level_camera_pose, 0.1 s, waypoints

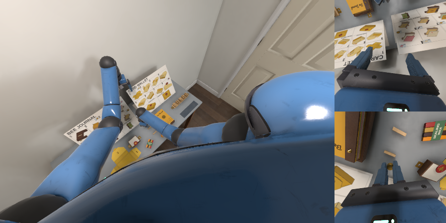R -174 887 337, 0 100 0, -19 0 -98, 18. L -300 614 476, 0 100 0, -93 0 -37, 94. Base. Camera 951, 0 89 46, 100 0 0
R456722334500600500481500402018 L425654369500600500407500463094 B500500500

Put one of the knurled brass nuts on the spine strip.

R466718335500600500538500408000
